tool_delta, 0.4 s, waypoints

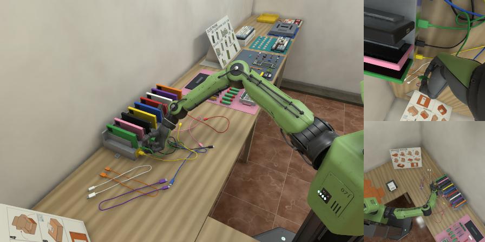R -183 695 681, -79 5 -62, 9 100 -4, 1, tips 18 36 106, 18 59 108, 7 45 63, -10 43 55. Base. Camera 789, -2 63 78, 100 2 0

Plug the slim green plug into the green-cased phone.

R526500494497506497499t501507496i501492496m500500500r500501499 B500500500
